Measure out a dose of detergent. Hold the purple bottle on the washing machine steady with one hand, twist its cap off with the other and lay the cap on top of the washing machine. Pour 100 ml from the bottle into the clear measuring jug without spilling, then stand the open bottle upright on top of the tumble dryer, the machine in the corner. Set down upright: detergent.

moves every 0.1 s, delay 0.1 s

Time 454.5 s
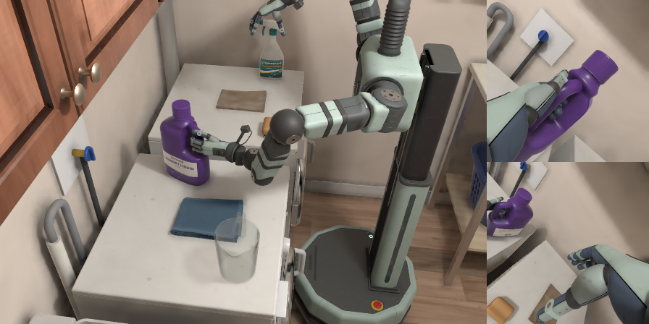C540 R518661606501600500401501514080t513490603i518589604m503590605r489590602e588613650 L465721556459492591591496541000t552419567i519440584m504447582r489442584e527674496

Lt496498499i500508494m500505493r500507495
Lt497499499m500504494r500505496
L502499499t497499499i500505495m500504494r501505496
Li499505495m500504494r501504496
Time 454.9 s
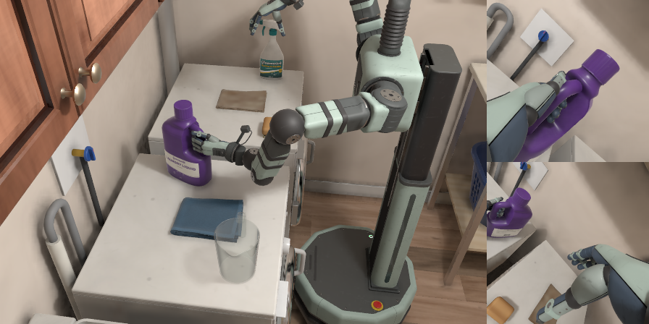C540 R518661606501600500401501514080t513490603i518589604m503590605r489590602e588613650 L465721556459493591591496541000t548417566i519447579m504453575r489450578e527674496

Li499505495m500503494r500504495
Lt501500501i500505495m500503494r500504495
L502497499t503501501i500504495m500503494r500503495
L502495500t505502502i500504495m500503494r500503495
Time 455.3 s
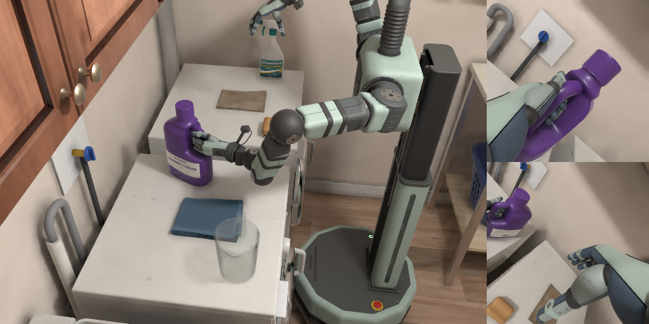C540 R518661606501600500401501514080t513490603i518589604m503590605r489590602e588613650 L465721556459492591591496541000t548417565i519452576m504457571r490454573e527674496

L503490500t505503502i500504494m500502494r500503495
L504485500m500502494r500503495
L507482500i500503494m500502494r500502495
L511482499t499500500i500503494m500501494r500502495e505489491
